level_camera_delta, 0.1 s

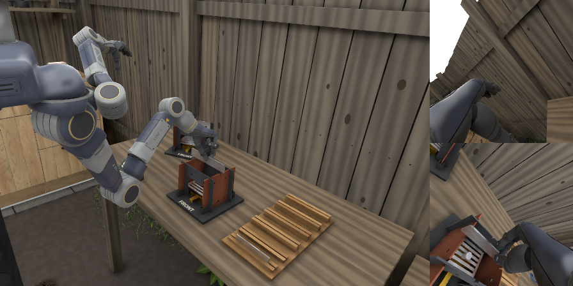R 4 504 962, 26 94 -23, 73 -4 68, 0, tips 15 40 124, 24 53 125, 7 54 125, -10 43 56, -22 42 51. L -382 246 1304, 15 84 52, -23 54 -81, 96, tips 15 12 123, 21 -106 124, 4 -106 125, -13 -107 122, -28 -104 102. Base. Camera 695, 3 42 91, 100 -6 0

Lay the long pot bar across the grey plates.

R500505498500501499500t502512496i498493497m499496498r500500500l501500500 L500500500 B500500500
